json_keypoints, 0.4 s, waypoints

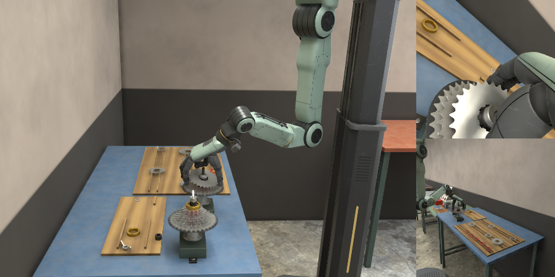R 433 193 127, 1 -13 -99, 100 -1 1, 98, tips 19 -5 149, 30 111 150, 8 113 150, -13 51 70. Base. Camera 298 1452 678, 9 -95 -30, -99 -10 2
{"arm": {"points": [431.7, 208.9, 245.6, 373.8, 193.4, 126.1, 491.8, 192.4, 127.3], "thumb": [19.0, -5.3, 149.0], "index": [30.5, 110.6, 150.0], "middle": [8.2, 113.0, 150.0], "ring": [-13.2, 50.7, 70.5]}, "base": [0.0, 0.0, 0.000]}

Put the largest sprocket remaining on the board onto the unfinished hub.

{"arm": {"points": [432.4, 209.0, 244.7, 371.9, 193.4, 125.1, 495.2, 192.3, 126.5], "thumb": [18.9, -8.5, 148.8], "index": [30.5, 114.5, 150.0], "middle": [8.2, 116.4, 150.0], "ring": [-13.1, 49.9, 71.1]}}
